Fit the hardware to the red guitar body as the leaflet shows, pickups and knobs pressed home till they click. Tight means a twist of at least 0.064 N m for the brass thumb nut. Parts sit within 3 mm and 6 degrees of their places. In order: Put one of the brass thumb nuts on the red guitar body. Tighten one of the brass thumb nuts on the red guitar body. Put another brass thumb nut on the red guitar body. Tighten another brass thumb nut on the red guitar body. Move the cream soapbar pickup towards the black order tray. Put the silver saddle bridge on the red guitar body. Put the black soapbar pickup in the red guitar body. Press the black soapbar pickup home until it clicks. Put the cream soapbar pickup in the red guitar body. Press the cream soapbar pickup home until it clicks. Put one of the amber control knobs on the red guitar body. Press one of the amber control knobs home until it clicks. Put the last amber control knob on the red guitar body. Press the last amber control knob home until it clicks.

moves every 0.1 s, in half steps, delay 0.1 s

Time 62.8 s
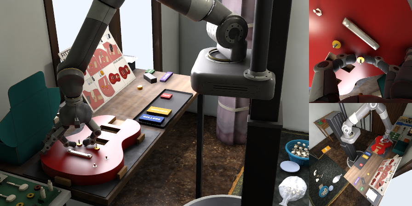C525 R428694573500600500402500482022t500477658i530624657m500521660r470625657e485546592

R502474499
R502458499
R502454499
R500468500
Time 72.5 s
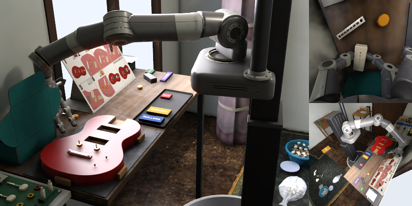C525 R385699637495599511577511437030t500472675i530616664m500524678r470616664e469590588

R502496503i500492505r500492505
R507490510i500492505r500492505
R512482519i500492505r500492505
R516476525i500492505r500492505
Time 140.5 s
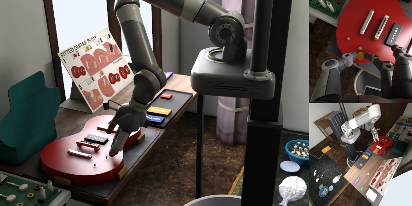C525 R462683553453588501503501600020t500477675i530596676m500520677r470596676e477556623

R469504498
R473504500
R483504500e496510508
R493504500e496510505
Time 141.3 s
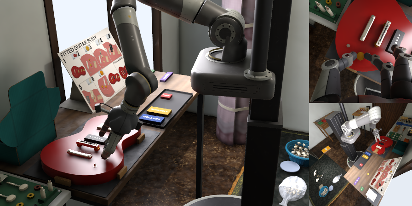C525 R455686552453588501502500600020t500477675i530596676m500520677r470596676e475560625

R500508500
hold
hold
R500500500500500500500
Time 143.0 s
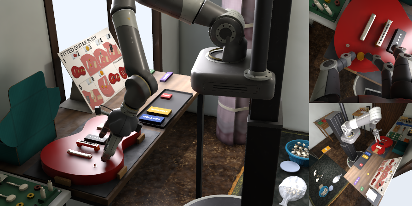C525 R455687552453588502502499600028t500473676i530596676m500524678r470596676e475560623

hold
R500488500
R501474502498500501500
R502472513t500499500i500509495m500501500r500509495
R502482529i500517490r500517490
R501496534t500499500i500520487m500502500r500520487e508496537
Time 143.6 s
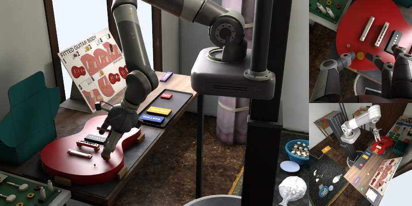C525 R455683553453588501502500600028t500473676i530598675m500525678r470598675e477556625

R501506532t500499500i500516489r500516489
R503514520i500512491r500513491
R502520506i500508493r500508493
R500520500i500505496r500505496
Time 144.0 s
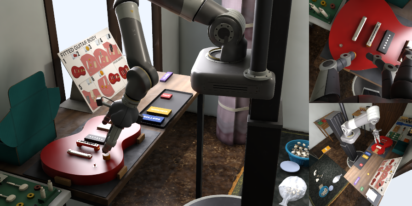C525 R456684560453588501502500600031t500472676i530619662m500526678r470619661e478556631

R500522503t500498501
R501528504
R499530506503500498500t500496502
R499530506t500495503
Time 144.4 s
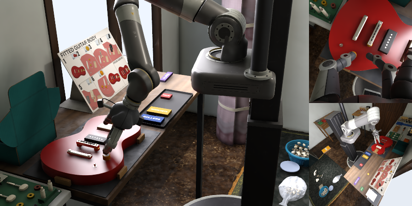C525 R456685559451587499502502600029t500474674i530624657m500526678r470624657e477558631

Rt500494503
Rt500493504
hold
Rt500489504m500503500
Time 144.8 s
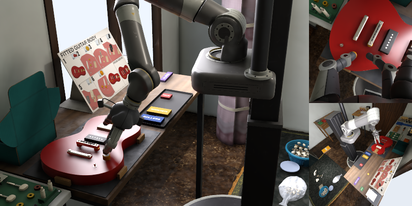C525 R456685559451587497501504600029t500475674i530624657m500526678r470624657e477559632

R501520504t500488505
R501510504t500487505
R500496503t500487504i500501499e502492489
R500480500t500487504e508482494
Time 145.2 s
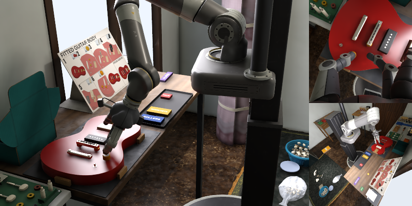C525 R456685560452588498502503600034t500472675i530624657m500529678r470624657e478557632

R499462498t500492501r500500499
R500448500t500503498
R501450522497504500500t500507497r500501499
R503458548493506498500t500507498e545460563
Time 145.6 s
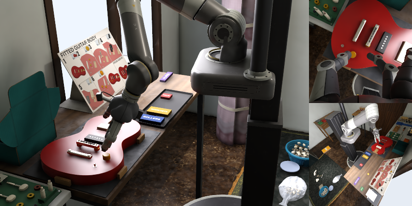C525 R456677560453588500502500600045t500461678i530625657m500529678r470623657e482551632

R502474579489510496500e551476591
R498492597486514495500e556490608
R494504605488516494500e561498604
R493506603490516493500e564500592
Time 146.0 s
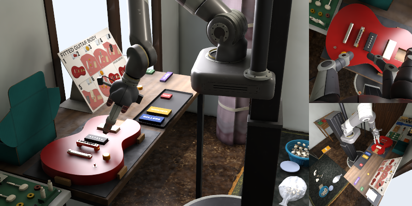C525 R456671575455589497510508599039t500467676i530625657m500529678r470625656e493544651

R494508602492518493500e565498579
R497510605495518494500e564498565
R500510606498518494500e562496556
R503508603499520496500e561494547
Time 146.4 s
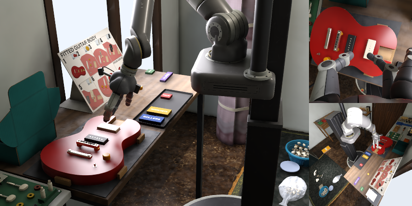C525 R455673598459591497523513596038t500468676i530625657m500529678r470625657e508544669

R506510601500520497500e559494538
R509510601503520498500e557494532
R512508602503520498500e557494529
R514508602503520500500e556494528
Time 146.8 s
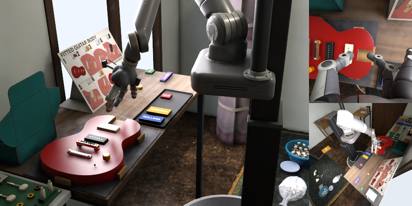C525 R456675621462592503538513592038t500468676i530625657m500529678r470625657e521543678

R519508601504520502500e555494523
R523506600506520501500e556494521
R528506600506520501500e556496518
R528506600507522502500e554498519
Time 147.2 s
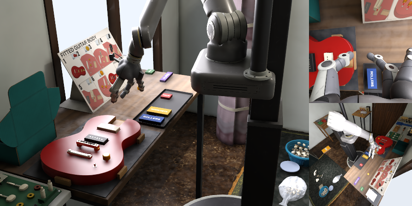C525 R460677644462592511551511585038t500468676i530625657m500529678r470625657e534541684

R529506598507522502500e553502517
R531506597507520502500e554502515
R531506597507520502500e550502513
R531506597507520502500e546502511
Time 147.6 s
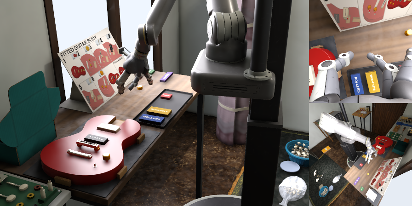C525 R467678666463591521564508577038t500468676i530625657m500529678r470625657e547542688

R529506598506520501500e542504509
R526506598506520501500e535504506
R526508601506520498500e524504505
R523510598505518496500e514506505
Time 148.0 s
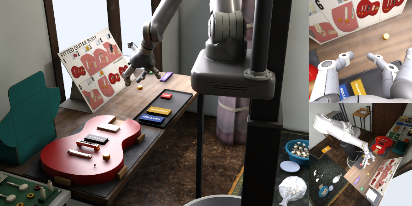C525 R474680688466589529575507566038t500468676i530625657m500529678r470625657e557542690

R521512594505518496500e506508505
R519514591506518495500e499512508
R512522576504516495500e492520513
R505528556502510496500e490528517
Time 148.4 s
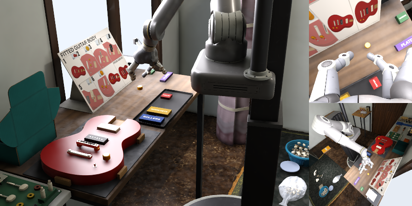C525 R479682709473589537583502555038t500468676i530625657m500529678r470625657e559544691

R501530534
R498526514502502499500
R498520504
R498514501
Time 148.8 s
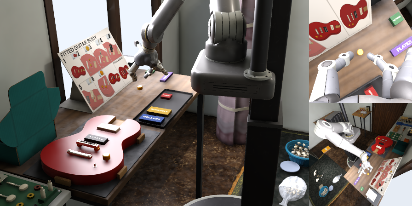C525 R479689718477589539586500551038t500468676i530625657m500529678r470625657e557550695

hold
R500502500
R499500498
hold
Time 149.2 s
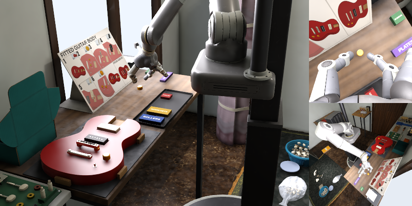C525 R479691718477589539586500551038t500468676i530625657m500529678r470625657e556552696

hold
R498512501
R496528505
R496534508
R498530507e500534517
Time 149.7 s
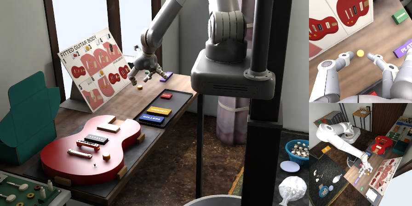C525 R478695719477589539586500551038t500468676i530625657m500529678r470625657e555554697

R498524504
R498518504
R497514502
R498508501
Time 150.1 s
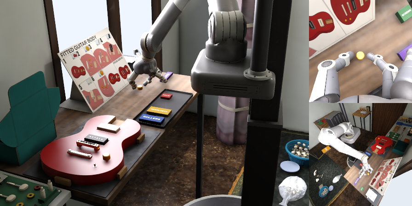C525 R478700720477589539586500551038t500468676i530625657m500529678r470625657e555560700

R500504500
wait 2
Rt500503500m500498500
Rt500506500m500495500
hold
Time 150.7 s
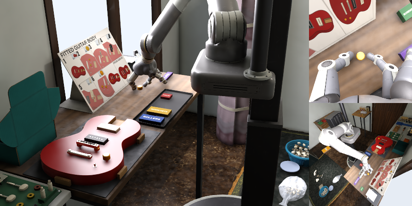C525 R478700720477589539586500551038t500468676i530625657m500529678r470625657e555561701

Rt500506500m500495500
Rt500506500m500495500
Rt500506500m500495500
Rt500506500m500495500
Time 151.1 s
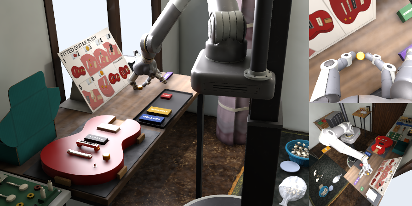C525 R478700720477589539586500551025t500475676i530625657m500523678r470625657e555561701

Rt500502499i500499501m500496499r500499501
Rt500505498i500494505m500491497r500495505
Rt500508496i500493506m500486494r500493506
Ri500493506r500493506
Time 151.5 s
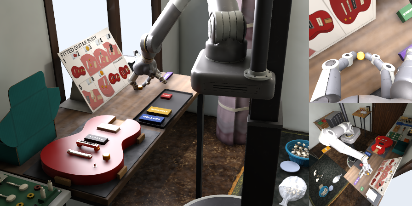C525 R478700720477589539586500551022t500477676i530624658m500522678r470624658e555561701

Rt500510497i500492506m500485495r500492506
Rt500510497i500492506r500492506
Ri500492506r500492506
Ri500492505m500485495r500492505
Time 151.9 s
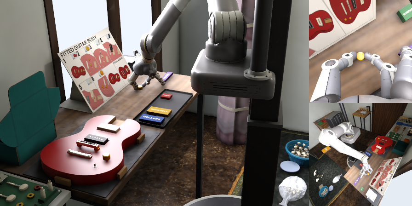C525 R478700720477589539586500551020t500478676i530614666m500521678r470614666e555561701

R502494499i500492505r500492505
R502486496i500493504r500493504
R504476495i500493504r500493504
R504468495
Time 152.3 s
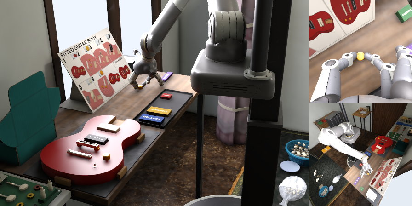C525 R478699720477589539586500551020t500478676i530605672m500521678r470605672e555560700

R502464493i500495502r500495502e512468486
R504464492
R505474494i500497501r500496502
Ri500497501r500496502
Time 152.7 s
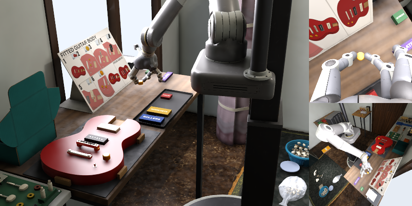C525 R479692718477589539586500551020t500478676i530598675m500521678r470598675e557553697

hold
hold
R499482478500498503500
R498466454500494503500
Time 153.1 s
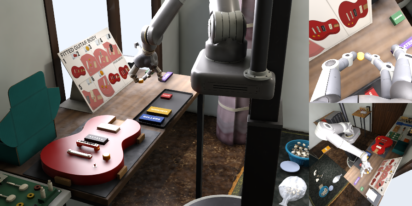C525 R479690718477589539586500551020t500478676i530595676m500521678r470595676e557552696

R495466426500488503500e507470482
R489480408497484502500e503484490
R484490399495480504500e495492494
R479494393495480504500e485498496
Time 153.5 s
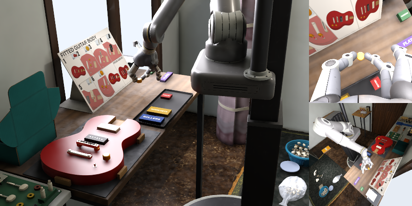C525 R478684703472589536581502558020t500478676i530595676m500521678r470595676e558546693

R476494392494480502500e474502499
R474496396494480499500e463502498
R470498397494480499500e454502495
R469500396493480498500e446504491
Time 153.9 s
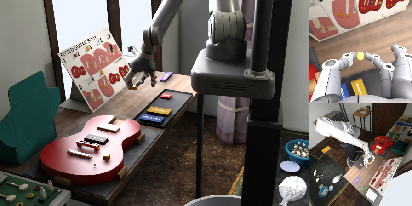C525 R472683679466590528571506570020t500478676i530595676m500521678r470595676e552546692

R468498394492480496500e442502489
R467498397492480496500e439504486
R468496398492480499500e441506485
R470496397492480499500e440506483
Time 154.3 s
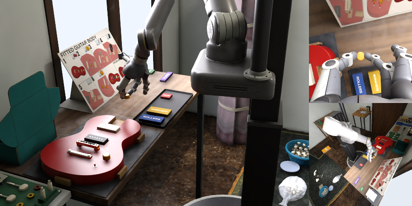C525 R465682656464592518560508579020t500478676i530595676m500521678r470595676e539546689

R473496395493480498500e438510481
R473494395494480499500e439512479
R478494394494480502500e440512477
R482492393494480502500e442514476
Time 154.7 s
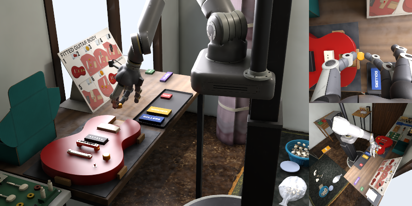C525 R459681633463593508548511587020t500478676i530595676m500521678r470595676e525548685

R485492394495480504500e441514472
R488492394496480505500e439514469
R491492392496480505500e437516463
R494492392496482505500e436516455
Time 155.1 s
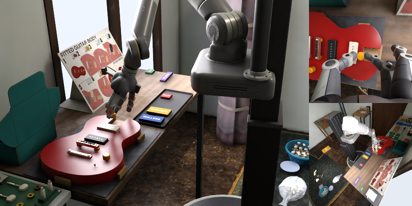C525 R455680609460592500534515593020t500478676i530595676m500521678r470595676e511551678

R495490394499482506500e435514447
R496490392500482507500e433512435
R498492391502482506500e434510419
R498494391506482505500e436506408
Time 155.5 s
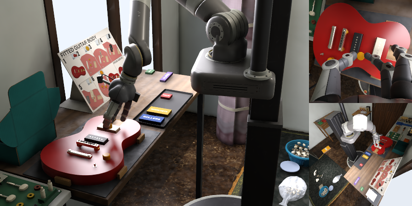C525 R454678585457590494520516597020t500478676i530595676m500521678r470595676e496554665

R498494388510484503500e439504396
R497494390511486504500e446502388
R498496394512486503500e455502384
R498500401514486502500e464506387
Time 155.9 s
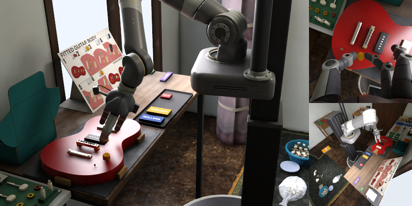C525 R453676560455589494507510599020t500478676i530595676m500521678r470595676e482555642

R499510418513490500500e472516406
R498520441508492501500e477526430
R498526471e484526462
R500526493500498500500e489522486
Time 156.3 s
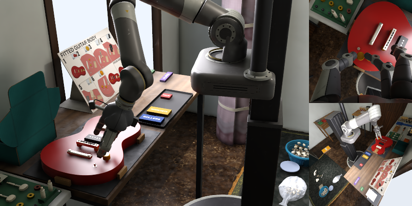C525 R453679542454589499499500600020t500478676i530595676m500521678r470595676e476558621

R500520500e492516496
R500510500500500500500e496508498
R501504502e498506501
R501502502
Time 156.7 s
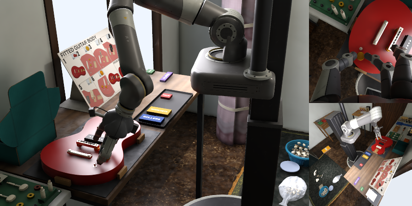C525 R453683541454589499498500600020t500478676i530595676m500521678r470595676e474561619

hold
hold
R487502500
R476504501
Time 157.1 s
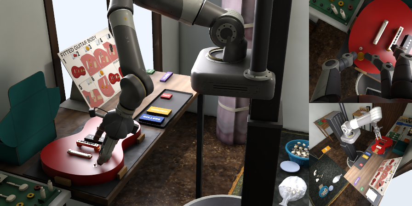C525 R453684541454589499498500600020t500478676i530595676m500521678r470595676e474562619

R470504503
R471504502
R484504499
R494504499
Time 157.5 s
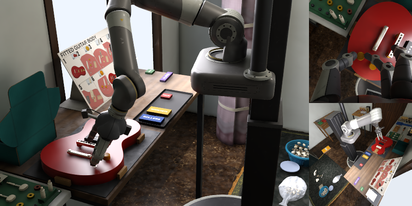C525 R447685541455589499499500600020t500478676i530595676m500521678r470595676e473563620

R500506500
R501508502
R501512502e494514502
R502514499
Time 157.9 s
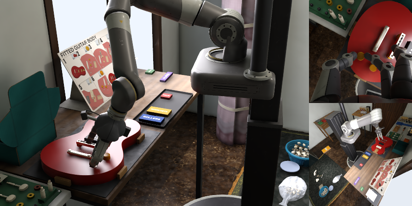C525 R446686541454589499498500600020t500478676i530595676m500521678r470595676e473564620

R500510500
hold
hold
hold
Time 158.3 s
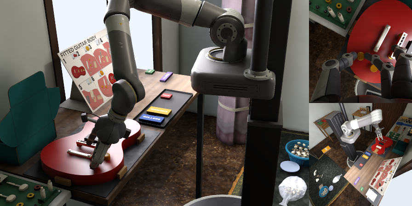C525 R446688541454589500498499600020t500478676i530595676m500521678r470596676e472566619

R500500500500500500500
hold
hold
hold
Rt500509497m500486495
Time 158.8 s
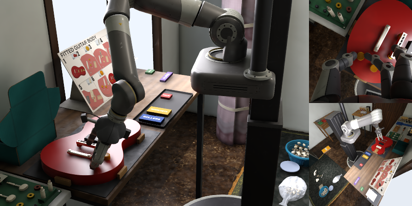C525 R446688541455589501498498600020t500478676i530595676m500521678r470595676e472566619

Rt500504499m500494498
Rt500499500m500501500
Rt500498500m500502500
Rt500497500m500503500
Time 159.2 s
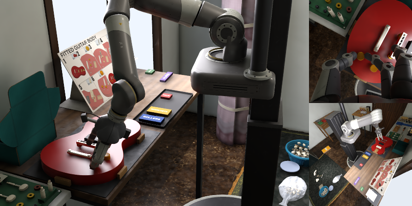C525 R446688541455589501498499600022t500477676i530595676m500522678r470595676e472566619

Rt500496500m500503500
Rm500503500
hold
hold
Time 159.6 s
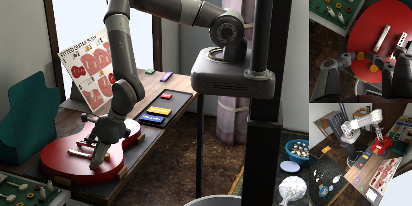C525 R446688541455589501498499600030t500473676i530595676m500526678r470595676e472566619

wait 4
R500488500497500500500
R500474503
R501472514t500499500i500508496r500509496
R503480528i500519490r500517491
